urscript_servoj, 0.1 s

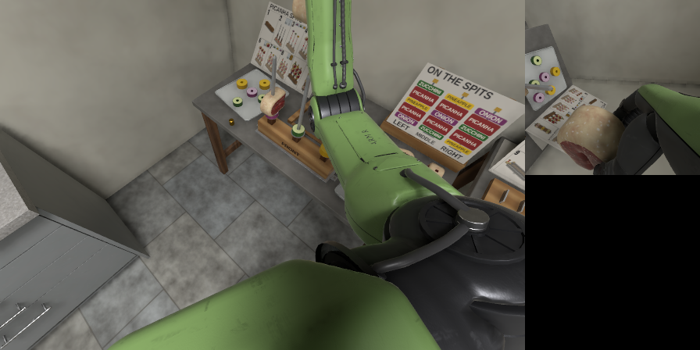R joints 59 21 97 -103 -53, 639 -380 593, 22 -71 -67, 93 37 -9, 48, tips 16 13 125, 22 76 126, 4 77 126, -13 75 121. Torso joints 816. Base. Camera 113 -28 834, 45 -20 -87, -40 -92 0
servoj([1.0236, 0.3586, 1.6854, -1.8024, -0.9234])
rq_move(127)
set_thumb([0.016, 0.013, 0.125])
set_index([0.022, 0.076, 0.126])
set_middle([0.004, 0.077, 0.126])
set_ring([-0.013, 0.075, 0.121])
set_torso([0.816])
set_base([0.000, 0.000, 0.0000])

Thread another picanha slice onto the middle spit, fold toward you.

servoj([1.0246, 0.3569, 1.6846, -1.8021, -0.9241])
rq_move(166)
set_thumb([0.015, 0.026, 0.124])
set_index([0.021, 0.068, 0.125])
set_middle([0.004, 0.073, 0.125])
set_torso([0.813])
